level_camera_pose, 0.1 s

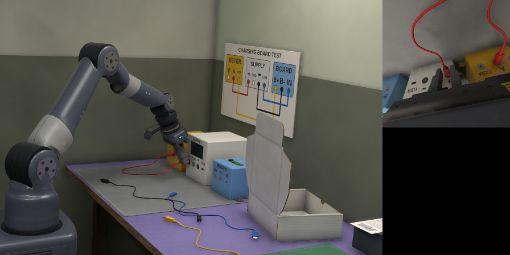R 1 502 1995, 38 90 20, -47 1 88, 21. Base. Camera 1369, 1 19 98, 100 -6 0
R500626749538590520453501588021 B500500500

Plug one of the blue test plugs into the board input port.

R500625748
